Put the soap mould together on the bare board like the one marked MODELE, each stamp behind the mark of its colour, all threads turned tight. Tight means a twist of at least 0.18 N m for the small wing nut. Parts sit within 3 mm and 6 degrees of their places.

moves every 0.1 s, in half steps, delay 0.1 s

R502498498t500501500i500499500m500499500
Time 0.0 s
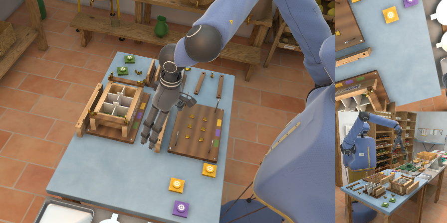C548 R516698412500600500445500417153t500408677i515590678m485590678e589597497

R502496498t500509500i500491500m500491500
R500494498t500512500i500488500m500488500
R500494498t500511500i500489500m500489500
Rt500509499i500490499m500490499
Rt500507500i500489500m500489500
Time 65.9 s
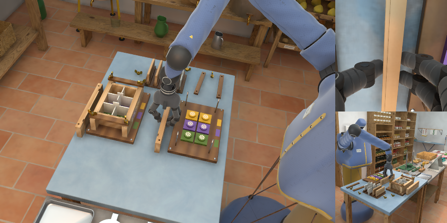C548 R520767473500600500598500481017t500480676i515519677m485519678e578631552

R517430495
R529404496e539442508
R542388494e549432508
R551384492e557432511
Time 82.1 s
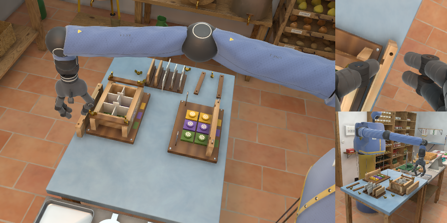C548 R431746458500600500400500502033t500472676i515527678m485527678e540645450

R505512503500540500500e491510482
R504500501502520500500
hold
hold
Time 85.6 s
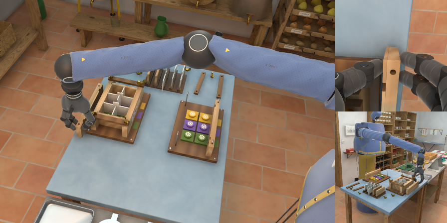C548 R432766458499600500402499520019t500479676i515520678m485520678e540652450

R505498495t500509497i500493498m500492498
R502498480
R498496461
R493496442
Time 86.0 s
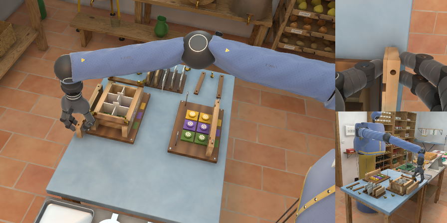C548 R431767455499600499402500520018t500479676i515520678m485519678e540652449

R491498433
R490498429
R489496431
R490498429
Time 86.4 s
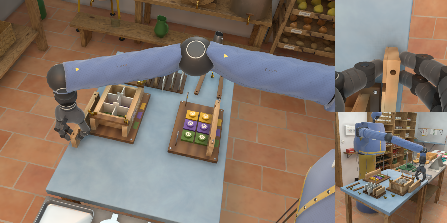C548 R428766441500600500402500520018t500479676i515520678m485519678e537653440

R491498431
R494496440
R497496453
R502496472
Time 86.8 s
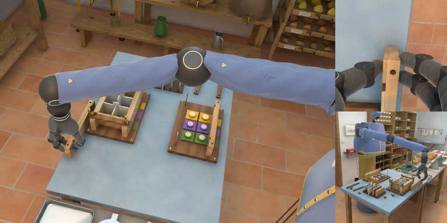C548 R426766429500600500402500520018t500479676i515520678m485519678e534655431

hold
hold
hold
hold
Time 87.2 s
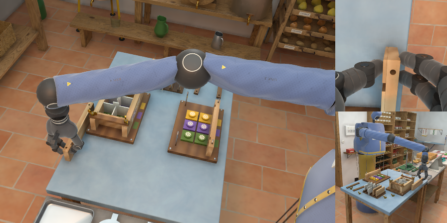C548 R426766428499600500402499520018t500479676i515520678m485519678e534655430

hold
R506496499
hold
R506496499
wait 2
Rt500506498i500495498m500494498
Rt500502499i500498499m500498499
Rt500499500i500501500m500501500
Rt500498500i500502500m500502500
Rt500497500i500504500m500503500
Rt500496500i500505500m500504500
Rt500494500i500506500m500507500
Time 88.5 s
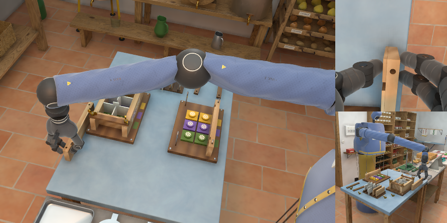C548 R426766428499600500402499520023t500476676i515522678m485522678e534655431

Rm500505500
hold
hold
R507496497
